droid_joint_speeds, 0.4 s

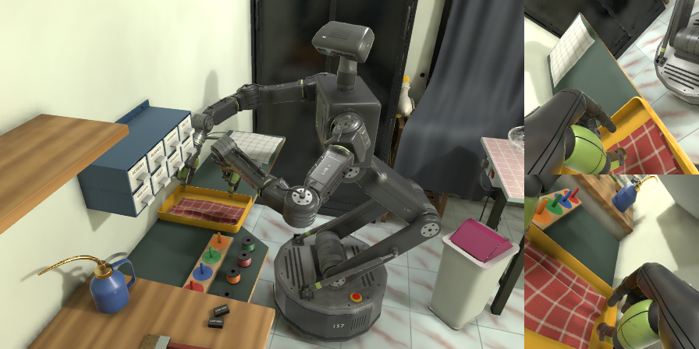R joints 82 7 -85 67 85 -41 -15, 580 137 811, 19 16 -97, 32 92 22, 12, tips 15 28 124, 15 66 125, 7 43 74, -10 41 66, -21 39 60. L joints 65 55 -58 108 103 -83 -63, 415 190 811, 17 6 -98, 33 94 11, 12, tips 15 -28 124, 15 -66 125, 7 -44 74, -10 -40 66, -21 -39 59. Torso joints 264. Base. Camera 352 1298 1574, -3 -85 -53, -100 3 0

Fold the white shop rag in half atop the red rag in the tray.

[0.17, 0.52, -0.08, 0.68, -0.07, -0.42, 0.29, 0.87, 0.000, 0.000, 0.000, 0.000, 0.000, 0.000, 0.000, 0.000, 0.000, 0.000, 0.000, 0.000, 0.000, 0.000, 0.000, 0.04, -0.32, -0.10, 0.29, -0.07, 0.24, 0.51, 0.88, 0.000, 0.000, 0.000, 0.000, 0.000, 0.000, 0.000, 0.000, 0.000, 0.000, 0.000, 0.000, 0.000, 0.000, 0.000, -0.001, 0.000, 0.000, 0.000]
